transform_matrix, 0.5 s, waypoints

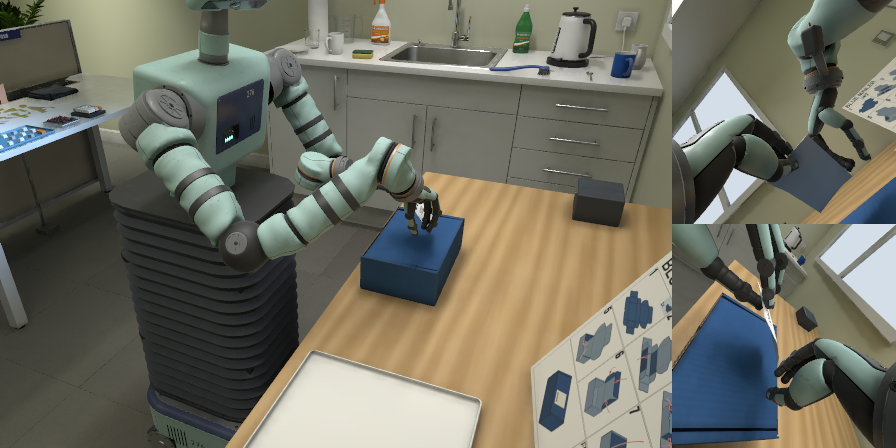R 566 -75 145, 3 6 -100, 47 88 7, 16, tips 13 25 105, 18 54 106, 4 54 106. L 499 -19 199, 89 0 -46, -46 0 -89, 0, tips 13 -32 104, 18 -43 105, 4 -40 105. Base. Camera 792 -991 658, -36 80 -48, 91 41 -1
right matrix: -0.881 0.472 0.035 0.566 0.473 0.879 0.060 -0.075 -0.002 0.069 -0.998 0.145; gripper: 0.016; thumb: 0.013 0.025 0.105; index: 0.018 0.054 0.106; middle: 0.004 0.054 0.106
left matrix: 0.000 -0.465 0.886 0.499 -1.000 0.000 0.000 -0.019 0.000 -0.886 -0.465 0.199; gripper: 0.000; thumb: 0.013 -0.032 0.104; index: 0.018 -0.043 0.105; middle: 0.004 -0.040 0.105
base: 0.000 0.000 0.000

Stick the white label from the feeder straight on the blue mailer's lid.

right matrix: -0.881 0.472 0.030 0.570 0.473 0.879 0.061 -0.075 0.002 0.068 -0.998 0.142; gripper: 0.017
left matrix: 0.000 -0.468 0.884 0.503 -1.000 0.001 0.000 -0.020 -0.001 -0.884 -0.468 0.197; thumb: 0.013 -0.039 0.101; index: 0.017 -0.039 0.104; middle: 0.004 -0.038 0.103
